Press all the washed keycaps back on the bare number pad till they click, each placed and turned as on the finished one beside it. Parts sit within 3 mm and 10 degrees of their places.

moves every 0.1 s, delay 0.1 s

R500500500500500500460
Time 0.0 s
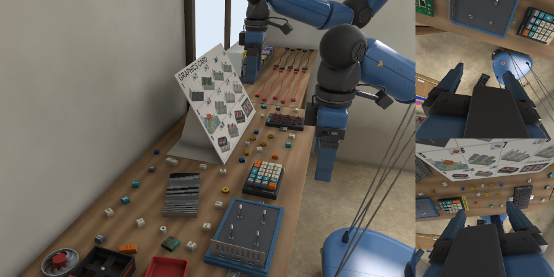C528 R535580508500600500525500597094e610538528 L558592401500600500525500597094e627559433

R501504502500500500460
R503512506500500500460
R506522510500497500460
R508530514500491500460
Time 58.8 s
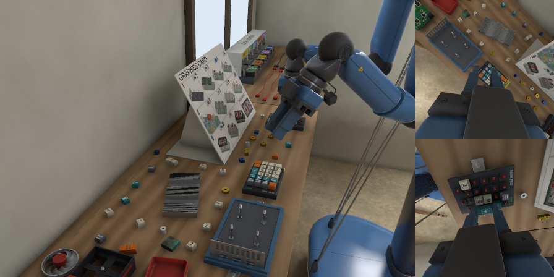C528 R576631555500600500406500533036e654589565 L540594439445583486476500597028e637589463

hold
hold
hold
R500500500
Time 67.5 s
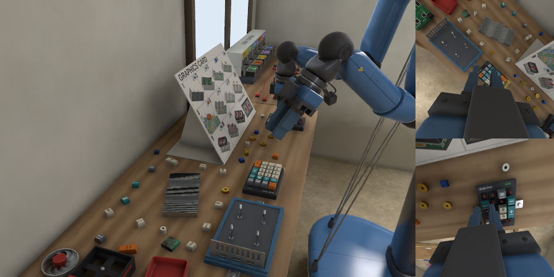C528 R565630540500600499533501595021e641587561 L540594439445583486476500597028e637589463

R498512498499500500500
R500514500
R500518500
R500519500
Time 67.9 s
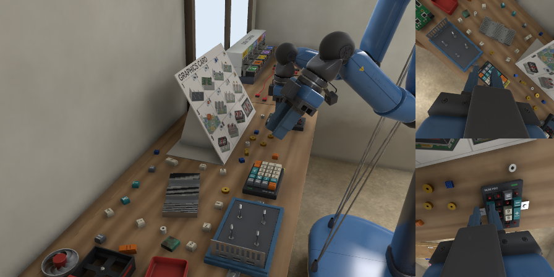C528 R564631539498600498533502594022e640587561 L540594439445582486476500597028e637589463

hold
R500519500
hold
R500516500498499499500
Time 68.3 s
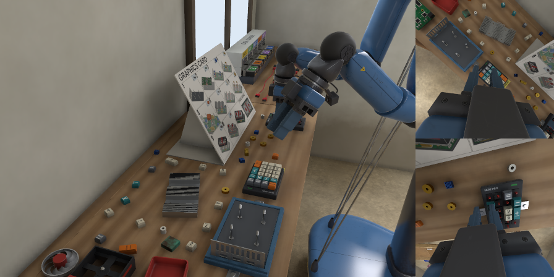C528 R564631539498600500533501594022e640587561 L540594439445582486476500597028e637589463

R500501502499499499500
R501485505500500499506
R503477517500502501500
R507480531499503505500
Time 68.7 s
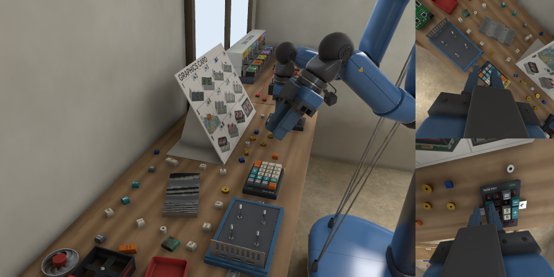C528 R564627541499600500533500594021e640587561 L539595439446583486476500597028e637589463

R510489543498505508500
R509495551499507510500
R507499555500508511500
R505500556502508511500
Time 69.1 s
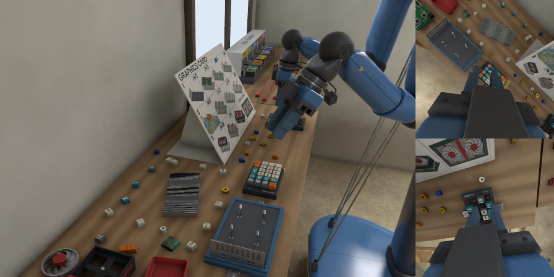C528 R568623561487599499541507591028e653589566 L540594439445583486476500597028e637589463

R506500556504508511500
R507499556505508511500
R509496556506508510500
R510493556507509510500
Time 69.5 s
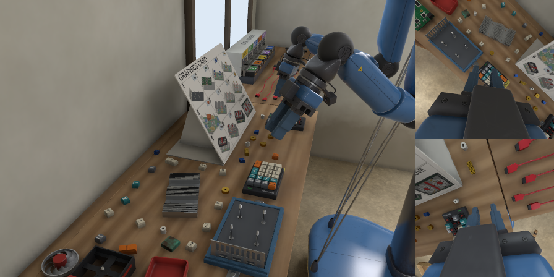C528 R570623583472596505549510587028e662589566 L539594439445583486476500597028e637589463

R511487555508509510500
R513481553508509509500
R515474550509509508500
R517470546509508507500
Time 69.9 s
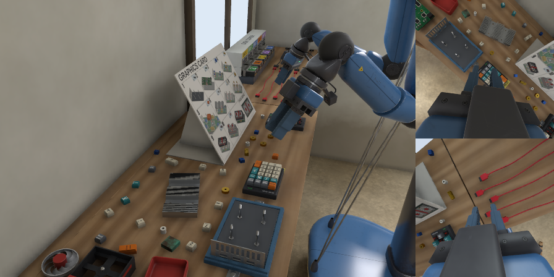C528 R576616610459589520560509580028e667589562 L540594439445583486476500597028e637589463

R519466542509507505500
R521465537508506503500
R519468529506504500500
R516474521505503498500
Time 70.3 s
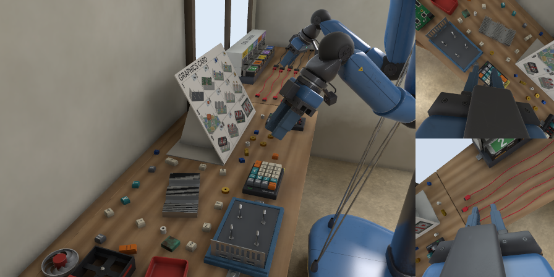C528 R585601627456583534567505574028e664589562 L540594439445583486476500597028e637589463

R511482513503502498500
R507490507
R503495503501500499500
hold
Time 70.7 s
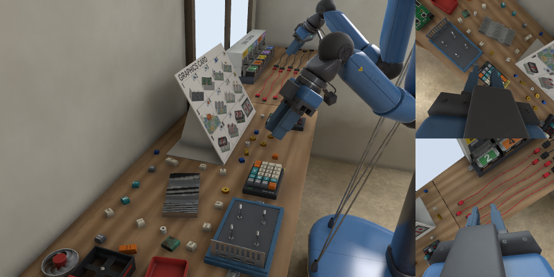C528 R589594632458582538568501573028e662589563 L540594439445583486476500597028e637589463

R500500500
hold
B501500499
B500503495
B498510487
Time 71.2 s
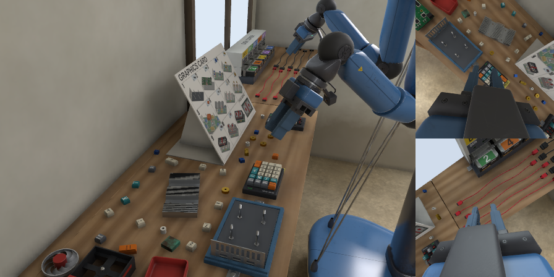C528 R590594632459583539569500573028e662589563 L539594439445583487476500597028e636589463

B496519478
B495526470
B494533462
B494538455
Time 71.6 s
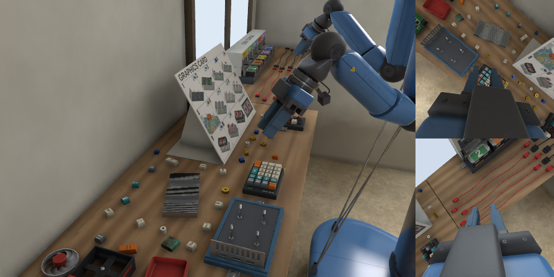C528 R600594628463583542575500566028e666589552 L533594440444583492485500599028e632589455

B494543449
B493546444
B493549441
B493551440
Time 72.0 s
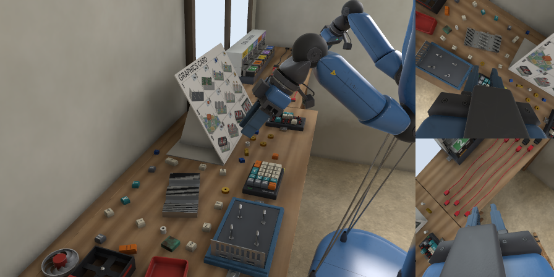C528 R619594617470583548585500553028e671589531 L520594443444583501502500600028e620589440

B493551439
B492550439
B493548442
B493545446
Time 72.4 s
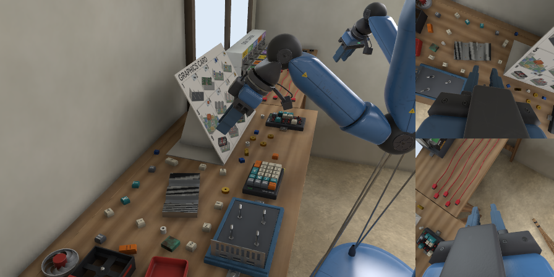C528 R636594600480582553593500536028e671589507 L506594448445583512521500598028e605589427

B494541451
B494536457
B495530464
B496524471
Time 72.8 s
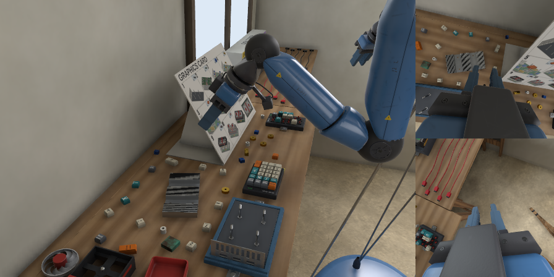C528 R646594587487582555597500523028e669589489 L497594454447583519534500594028e592589420

B497516480
B498509489
hold
hold
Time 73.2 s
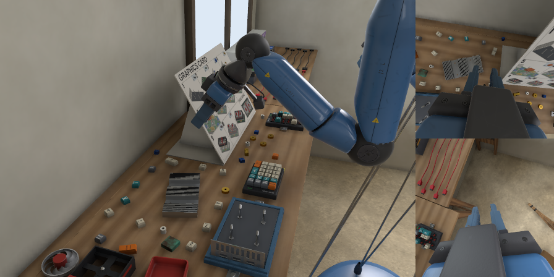C528 R649594582490582556598500519028e668589484 L495594456448583521538500593028e588589418

hold
hold
hold
hold
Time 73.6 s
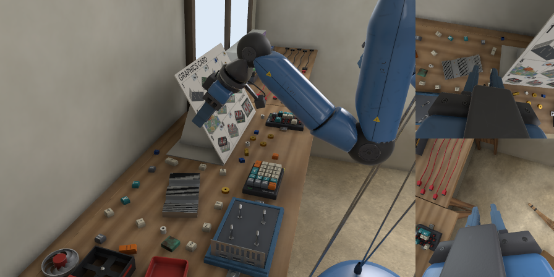C528 R650594583489583556598500519028e668589484 L495594456448583521538500593028e588589418

hold
hold
hold
L501508498
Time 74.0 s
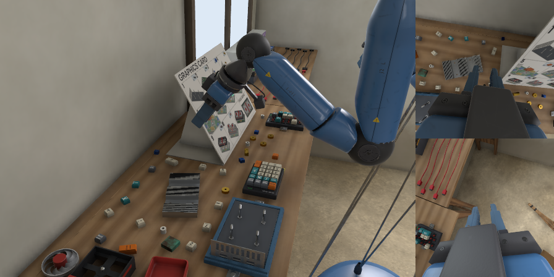C528 R649594583490583556598500519028e668589484 L495594456448583521538500593028e588589418

L501518494499500500500
L502528490498499497500
L504535487496498492500
L506539484494498487500
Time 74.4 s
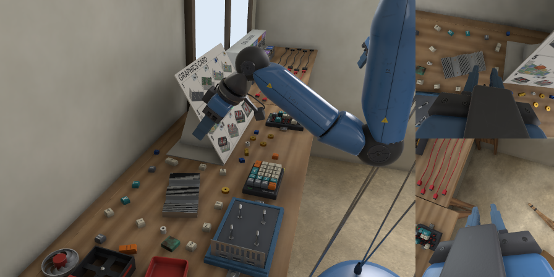C528 R649594583489582556598500519028e668589484 L496606452453586518536501593028e592589417

L507539481493498484500
L508535476493498483500
L510529469493497482500
L512517463493497482500
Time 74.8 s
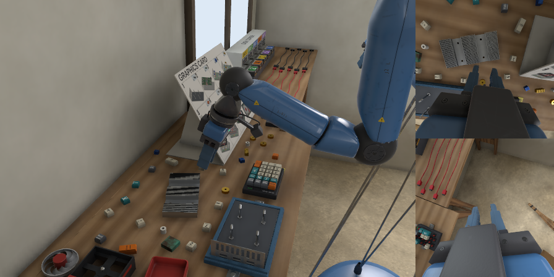C528 R649594583490583555598500519028e668589484 L500622441476597507533501594028e588589419

L513507460494498482500
L511505465496498485500
L508508474497498489500
L504509485498499494500
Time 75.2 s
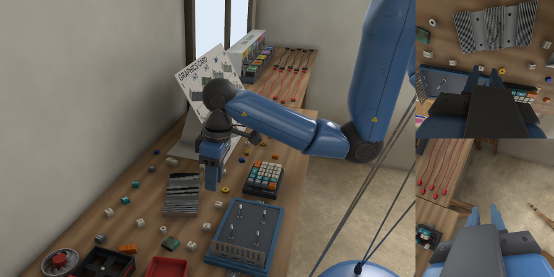C528 R649594583489582556598500519028e668589484 L505625428497600501531500595028e583589420

L501508495
L500504499
L500502500
hold
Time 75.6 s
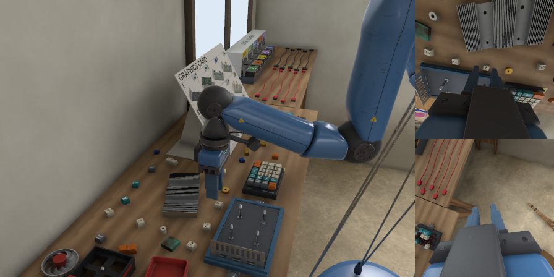C528 R649594583490583556598500519028e668589484 L505628425500600500530500595028e582589420

hold
hold
L502511503500501500500
L503522506500502500500
L501521504
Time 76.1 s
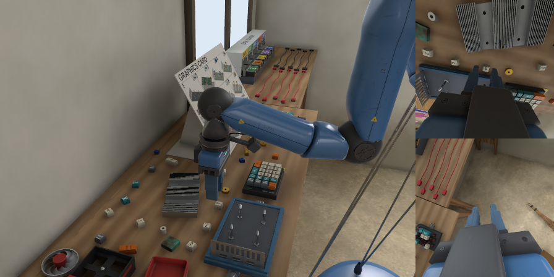C528 R649594583490582556598500519028e668589484 L506632426500600500531500595028e584589420

L500514501
L500509500
L500506500
hold
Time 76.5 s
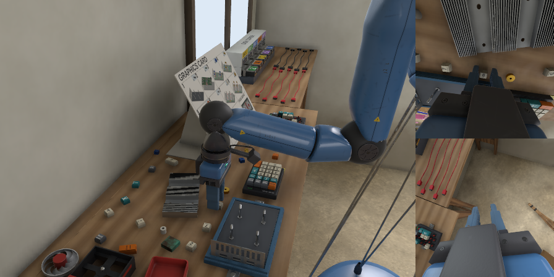C528 R649594583490582556598500519028e668589484 L506638427500600500532500595028e585589420

hold
L500500500500500500485
L500500500
hold
hold
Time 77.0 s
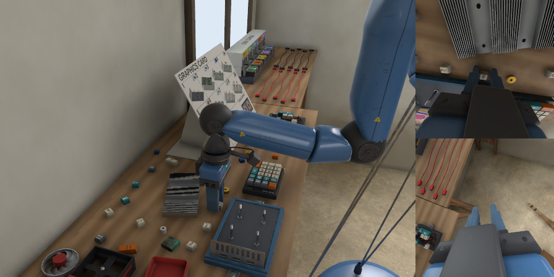C528 R649594583490582556598500519028e668589484 L506638427500600500532500595017e585589420

hold
hold
L500500500500500500495
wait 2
L500491500
L500481501500500501500
L502471505501500503500
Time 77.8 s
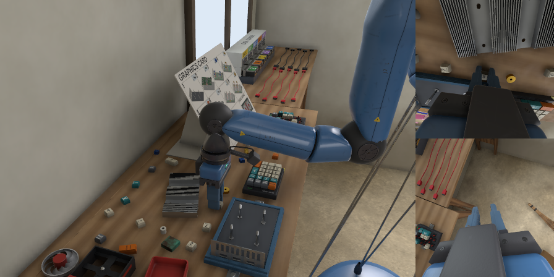C528 R649594583490582556598500519028e668589484 L506635427500600500532500595017e584589420

L505465510501500505500
L511466523501500506500
L517471536502500506500
L523481547504500505500
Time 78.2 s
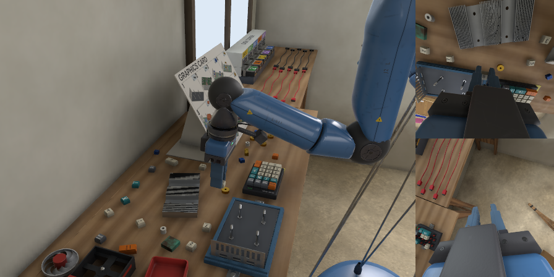C528 R649594583490582556598500519028e668589484 L509621434492600501532502595017e589589419

L527492554505500504500
L529498557505501502500
L530500557505501499500
L530500557504500497500
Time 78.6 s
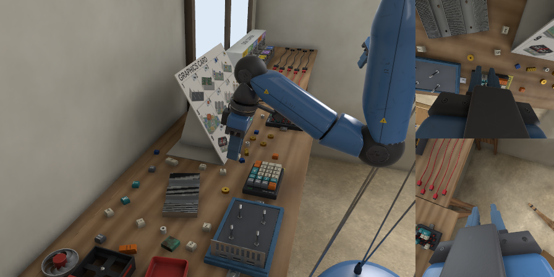C528 R649594583490582556598500519028e668589484 L521617458487599507533498594017e591589415

L530501557503500497500
L530501557503500497500
L530501557503500497500
L531500556500500496500
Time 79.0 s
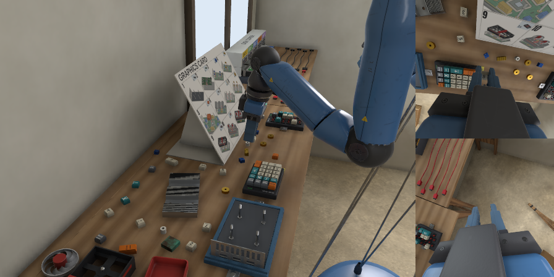C528 R649594583490582556598500519028e668589484 L534617483490599511532493594017e584589419

L531500555498500495500
L530501556499500496500
L530501557500501497500
L530500556498501497500
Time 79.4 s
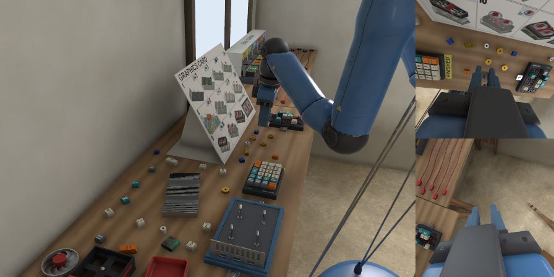C528 R649594583490582556598500519028e668589484 L547618508495599509532493594017e578588436

L530500555496500497500
L530500555495500497500
L530501554495500498500
L526505548497500499500
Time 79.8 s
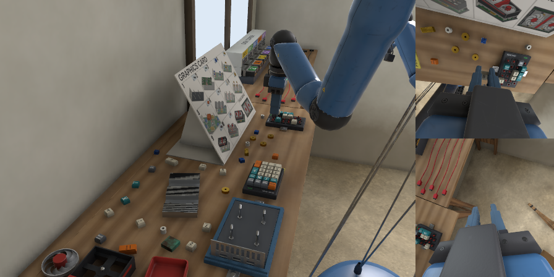C528 R649594583490582556598500519028e668589484 L560618532499600502533498595017e576580459

L521510539
L513515524
L506516511
L502513504
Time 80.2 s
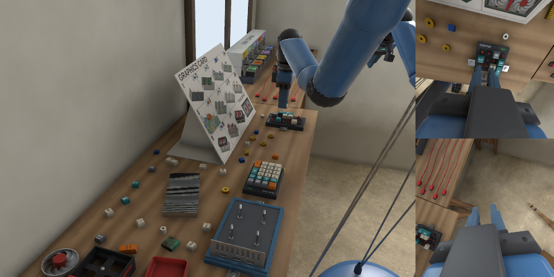C528 R649594583490583555598500519028e668589484 L568623546500600500532500595017e578575468

L500508501
hold
L500501500
hold
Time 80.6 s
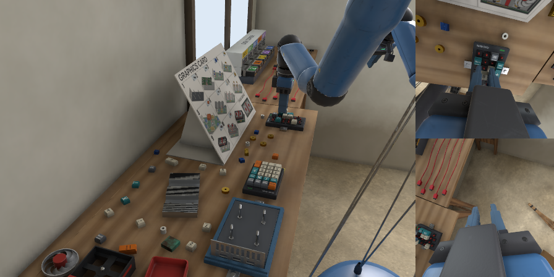C528 R649594583490582556598500519028e668589484 L568626547500600500532500595017e578575468

L500500500
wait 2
L500508500
L500515500499500500500
L500512500
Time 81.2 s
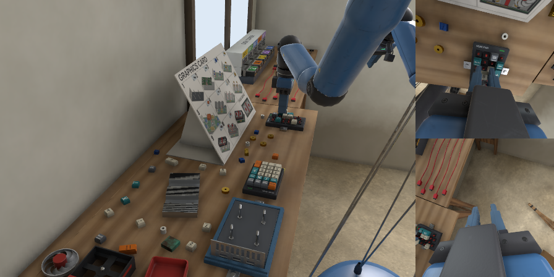C528 R649594583490582556598500519028e668589484 L568629547500600500532500595017e578575468

L500506500500500500510
L500502500500500500504
hold
hold
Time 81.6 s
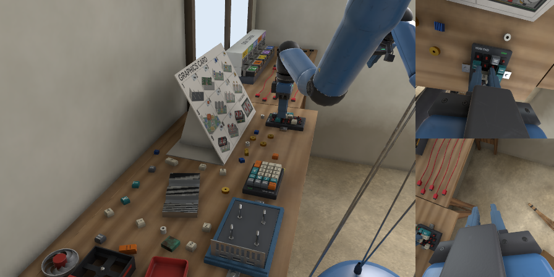C528 R649594583490582556598500519028e668589484 L568631547500600499532501595017e578575468

L500500500
hold
hold
L500498498
L500496496
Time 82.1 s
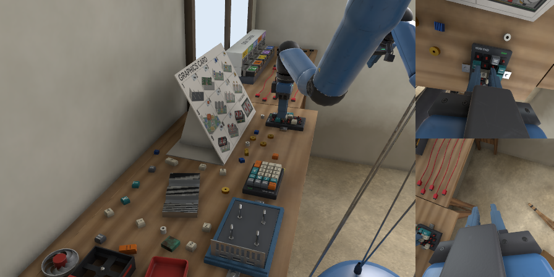C528 R649594583490582556598500519028e668589484 L568631547500600499532501595021e578575468

L500496492499500500500
L499499489498500501500
L499503492
L500506497499500500500
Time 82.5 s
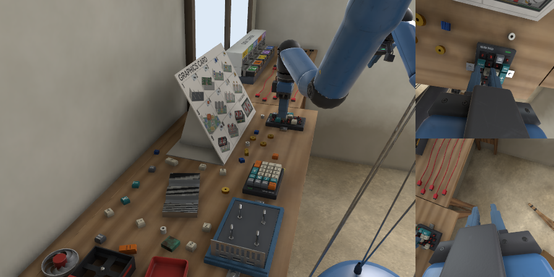C528 R649594583490583556598500519028e668589484 L568630543499600498532502595021e578577465

hold
hold
hold
L500512500
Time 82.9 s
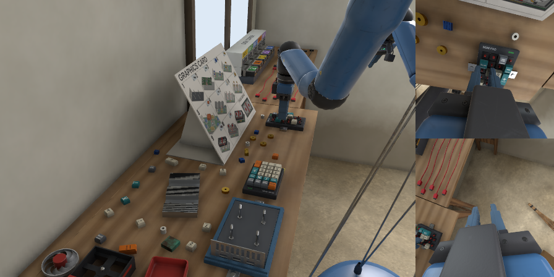C528 R649594583489582556598500519028e668589484 L568631543499600498532502595021e578577465

L500519500
L500519499
hold
L500518499
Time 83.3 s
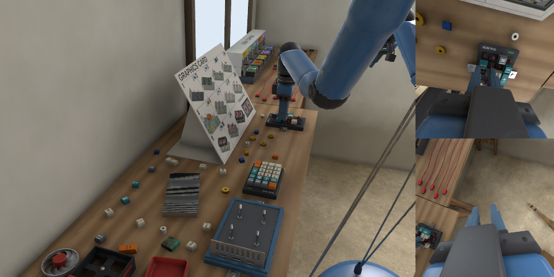C528 R650593582489582556598500519028e668589484 L568631543499600500532501595020e578577466

L500517499
hold
hold
L500500498500500500500
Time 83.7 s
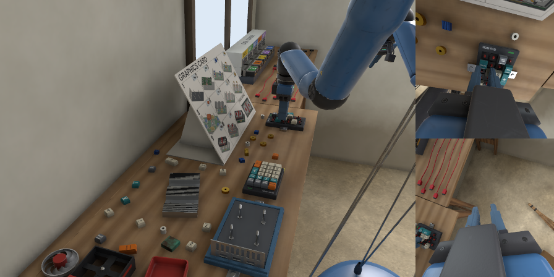C528 R650594582489582556598500519028e668589484 L568631543500600499532501595020e578577466

L499485495501501500508
L495477485501508500500
L492480469500518500500
L489489455500529500500
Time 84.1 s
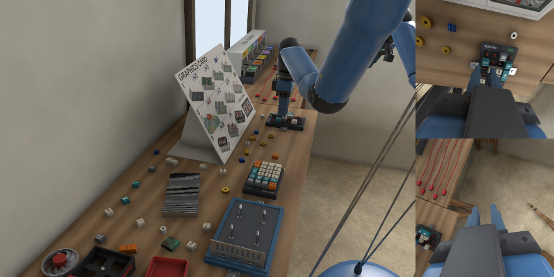C528 R649594584490583555598500519028e668589485 L567625539500600500541500591021e578581458

L486496447500537500500
L484500445502541501500
L484501446503541502500
L484501445502541503500
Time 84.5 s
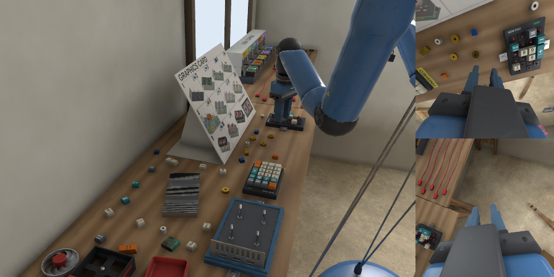C528 R649594583489582556598500519028e668589484 L561623518500600503579499562028e578586442

L485501445500542503500
L486506448497542501500
L488513454494540500500
L492519469495532500500
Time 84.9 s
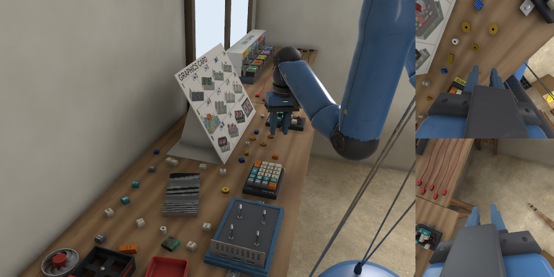C528 R649594583489582556598500519028e668589484 L554625492500600503600501496028e584589419

L496522485498523500500
L498518494499512500500
L500511498500504500500
L500505500
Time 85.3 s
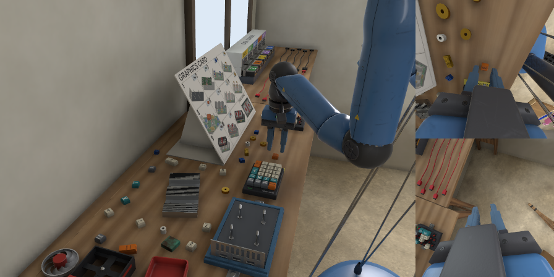C528 R649594583490583556598500519028e668589484 L553633486500600500594500467028e586589415

L500502500
hold
hold
L501506500500499500500
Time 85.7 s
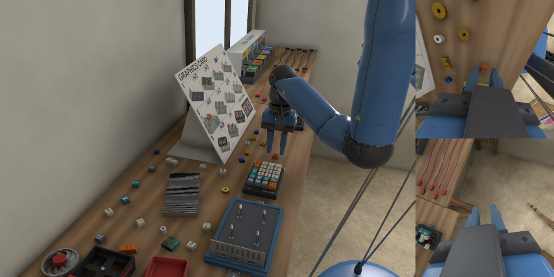C528 R649594583490582556598500519028e668589484 L553634486500600500594500466028e586589415

L501511500
L501510500500499500500
L500506500
L500503500
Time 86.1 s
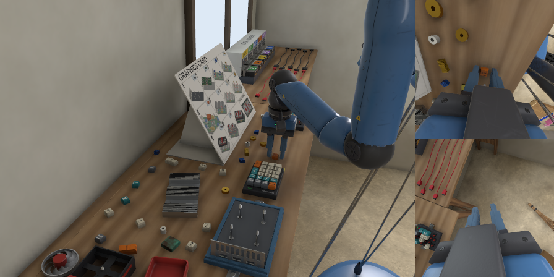C528 R649594583490582556598500519028e668589484 L553638486500600500595500468028e586589414

hold
hold
L500500499500500500485
hold
L500499500
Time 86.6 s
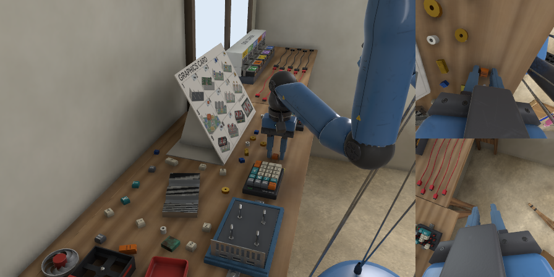C528 R649594583490582556598500519028e668589484 L553638486500600500595500468028e586589414

hold
hold
L500500500
L500500500500500500495
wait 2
L500491500
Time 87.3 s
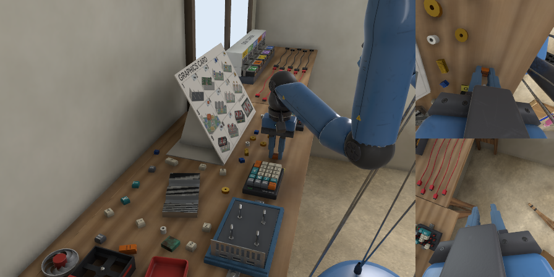C528 R649594583490582556598500519028e668589484 L553638486500600500595500468017e586589414

L500481501500499500500
L501473508500493500500
L502470517500485500500
L503476530502476500500
